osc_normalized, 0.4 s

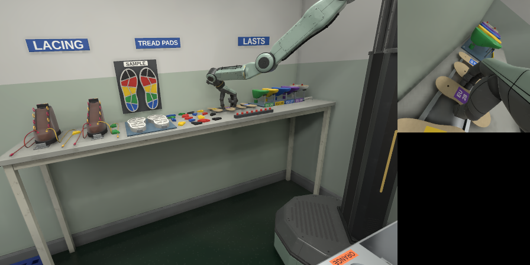R 647 -271 844, 4 -6 -100, -69 -73 2, 50, tips 20 21 149, 30 90 150, 8 90 150, -13 48 80. Base. Camera 292 1084 1111, 38 -87 -31, -92 -38 -7

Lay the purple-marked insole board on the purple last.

[0.000, -0.003, -0.001, 0.000, 0.000, 0.000, 0.42, 0.001, 0.034, -0.004, 0.000, -0.007, 0.001, 0.000, -0.012, -0.005, 0.000, 0.000, -0.028, 0.000, 0.000, 0.000]
